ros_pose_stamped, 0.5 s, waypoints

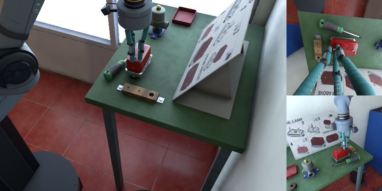R 394 372 90, 0 0 -100, -73 68 0, 18. Camera 660 -262 706, -22 60 -77, 93 36 1
pose: {position: {x: 0.3939, y: 0.3717, z: 0.0905}, orientation: {x: 0.401, y: -0.916, z: 0.001, w: 0.002}}
gripper: {position: 0.0179}

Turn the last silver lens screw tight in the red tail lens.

pose: {position: {x: 0.3939, y: 0.3716, z: 0.0903}, orientation: {x: 0.843, y: -0.538, z: -0.002, w: 0.001}}
